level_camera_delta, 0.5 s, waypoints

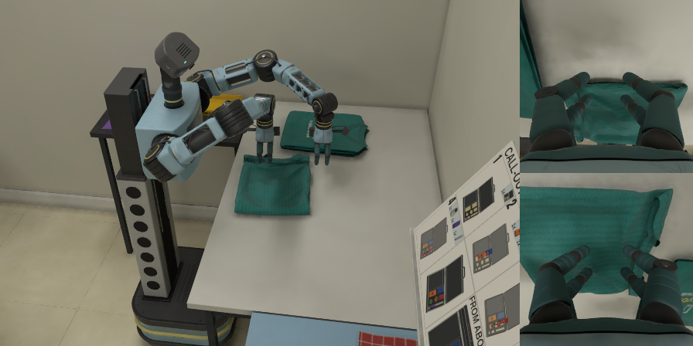R -9 1164 1617, 0 100 0, 6 0 100, 43, tips 19 -30 131, 19 29 131, -19 29 131, -19 -29 131. L 196 1164 1601, -1 100 -1, -7 -1 -100, 43, tips 19 30 131, 19 -30 131, -19 -29 131, -19 30 131. Base. Camera 1270, -2 61 79, 100 3 0

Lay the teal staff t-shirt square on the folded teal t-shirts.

R432514351500496500501i500500500m500500500r500500500 L428514361501496499499t500500500i500500500m500500500r500500500 B500500500
